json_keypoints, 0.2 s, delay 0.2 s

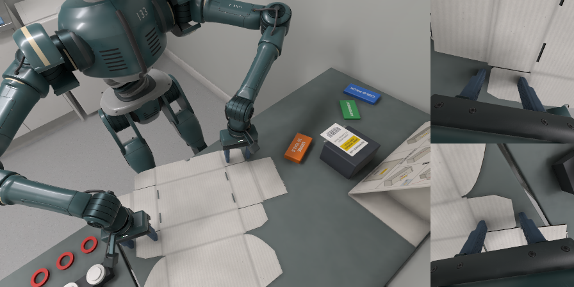R 472 -269 15, 3 7 -100, -40 -91 -8, 60. L 431 118 15, -2 -9 -100, -41 -91 9, 60. Base. Camera 832 -184 701, -56 31 -77, 60 79 -11
{"right": {"points": [468.0, -277.0, 134.7, 488.1, -232.3, 18.2, 456.3, -305.0, 12.0]}, "left": {"points": [433.3, 128.2, 135.0, 414.6, 81.8, 18.9, 447.4, 154.1, 12.1]}, "base": [0.0, 0.0, 0.000]}

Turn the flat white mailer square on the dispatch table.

{"right": {"points": [477.9, -258.8, 132.5, 494.1, -211.9, 16.2, 468.4, -286.9, 9.6]}, "left": {"points": [423.2, 123.5, 132.6, 407.1, 74.6, 17.1, 434.3, 149.2, 9.3]}, "base": [0.0, 0.1, 0.000]}
